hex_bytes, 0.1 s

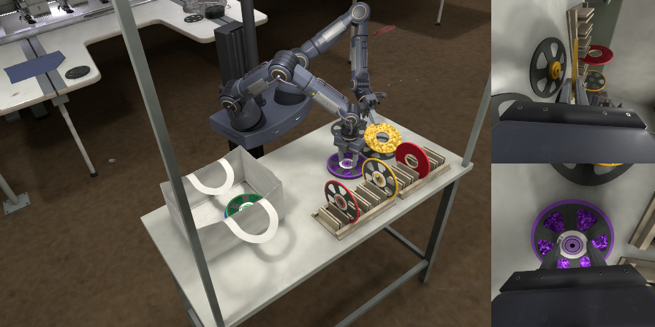R 302 1046 1227, 0 100 1, 73 0 -68, 52. L 453 990 1394, 13 36 -92, 6 -93 -36, 6. Base. Camera 1051, -7 63 77, 99 11 0

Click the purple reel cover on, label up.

7FF7FB7B37F77FE8022A97F98047F6800800800F0A800800800
